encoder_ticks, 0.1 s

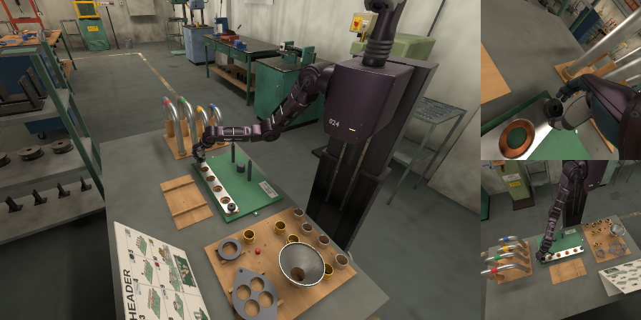R joints 1 29 33 75 -4 -67 50, 329 -580 46, -1 1 -100, 16 -99 -1, 37, tips 10 13 105, 20 63 105, 5 63 105, -9 34 55, -18 32 50. Torso joints 762. Base. Camera 785 266 741, -53 -60 -60, -76 65 1
2055,2374,2422,2906,2000,1282,2617,37,10,13,105,20,63,105,5,63,105,-9,34,55,-18,32,50,762,0,0,2048

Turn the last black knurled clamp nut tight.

2085,2358,2390,2914,1973,1270,2627,35,13,15,105,20,63,105,6,63,105,-9,34,55,-18,32,51,762,0,0,2048
